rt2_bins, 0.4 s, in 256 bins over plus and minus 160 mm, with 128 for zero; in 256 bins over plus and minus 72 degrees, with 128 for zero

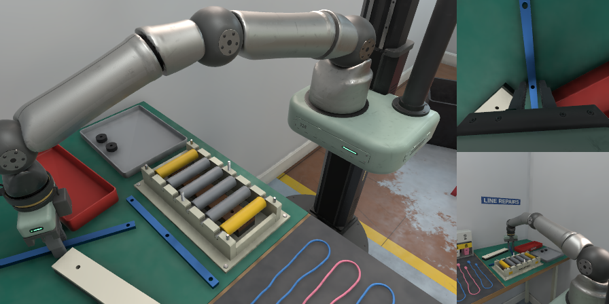R 759 -95 13, 0 0 -100, -36 -93 0, 24. Base. Camera 786 392 539, -52 -57 -64, -73 68 -1

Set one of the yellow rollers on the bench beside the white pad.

0 123 133 161 128 128 129 198 128 128 128
